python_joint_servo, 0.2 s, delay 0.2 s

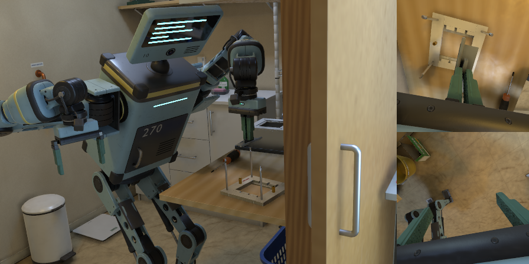R joints 108 104 -56 129 107 -104 39, 295 -468 171, 0 0 -100, -19 -98 0, 110. L joints 155 -3 -122 67 -45 77 146, 550 -29 180, 0 0 -100, -100 -1 0, 5. Torso joints 353. Base. Camera 1328 -1046 542, -68 69 -26, 73 68 -7
right.servo_j([1.887, 1.822, -0.974, 2.256, 1.861, -1.822, 0.675])
right.gripper.move(0.110)
left.servo_j([2.697, -0.052, -2.130, 1.175, -0.787, 1.350, 2.545])
left.gripper.move(0.005)
torso.move(0.353)
base.move(0.000, 0.000, 0.000)

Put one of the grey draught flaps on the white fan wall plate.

right.servo_j([1.888, 1.823, -0.973, 2.258, 1.862, -1.823, 0.677])
left.servo_j([2.698, -0.049, -2.130, 1.180, -0.787, 1.348, 2.546])
left.gripper.move(0.000)
base.move(0.006, -0.008, -0.004)
